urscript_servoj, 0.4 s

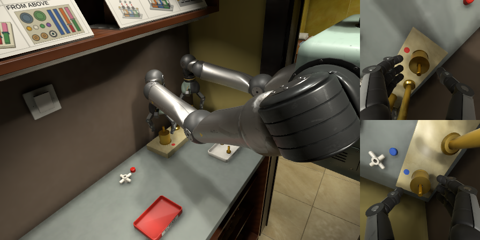R joints 53 -4 -7 50 9 -103 -40, 727 -181 107, 0 -2 -100, 79 62 -1, 71, tips 0 -46 145, 23 43 147, 0 43 147, -23 44 147. L joints 54 -14 0 47 -35 -104 -97, 695 48 108, -1 -1 -100, 78 62 -1, 72, tips 0 46 145, 23 -44 147, 0 -44 147, -23 -44 147. Torso joints 808. Base. Camera -14 564 664, 64 -57 -51, -70 -71 -9
servoj([0.9307, -0.0641, -0.1165, 0.8705, 0.1557, -1.7989, -0.6942]) # right
rq_move(110) # right
set_thumb([0.000, -0.046, 0.145]) # right
set_index([0.023, 0.043, 0.147]) # right
set_middle([0.000, 0.043, 0.147]) # right
set_ring([-0.023, 0.044, 0.147]) # right
servoj([0.9415, -0.2399, 0.0075, 0.8169, -0.6073, -1.8182, -1.6870]) # left
rq_move(110) # left
set_thumb([0.000, 0.046, 0.145]) # left
set_index([0.023, -0.044, 0.147]) # left
set_middle([0.000, -0.044, 0.147]) # left
set_ring([-0.023, -0.044, 0.147]) # left
set_torso([0.808])
set_base([0.000, 0.000, 0.0000])

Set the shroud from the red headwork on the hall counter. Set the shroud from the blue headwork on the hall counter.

servoj([0.9234, -0.0712, -0.1129, 0.8280, 0.1528, -1.7497, -0.6891]) # right
rq_move(132) # right
set_thumb([0.000, -0.040, 0.145]) # right
set_index([0.023, 0.036, 0.147]) # right
set_middle([0.000, 0.036, 0.147]) # right
set_ring([-0.023, 0.037, 0.147]) # right
servoj([0.9330, -0.2254, -0.0231, 0.7774, -0.6047, -1.7630, -1.6874]) # left
rq_move(132) # left
set_thumb([0.000, 0.040, 0.145]) # left
set_index([0.023, -0.037, 0.147]) # left
set_middle([0.000, -0.037, 0.147]) # left
set_ring([-0.023, -0.037, 0.147]) # left
set_base([0.000, 0.000, -0.0001])
